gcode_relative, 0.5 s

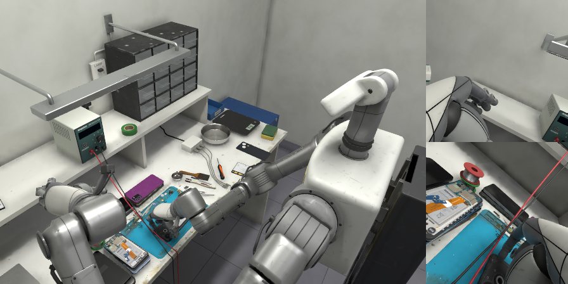R 532 168 17, 1 -2 -100, 100 7 1, 37, tips 13 14 126, 16 86 127, 7 48 69, -11 46 61. L 575 404 396, 52 -64 -57, -81 -59 -8, 104, tips 9 10 133, 25 -112 135, 7 -113 135, -11 -113 131. Camera -2 705 964, 44 -68 -59, -82 -57 5

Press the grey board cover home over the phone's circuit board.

T1 G91 G1 X-0.1 Y-0.3 Z1.9 A0.0 B0.0 C0.0 S37.4
T1 M100 (thumb) -0.2 -8.2 1.2
T1 M100 (index) -0.7 8.4 2.5
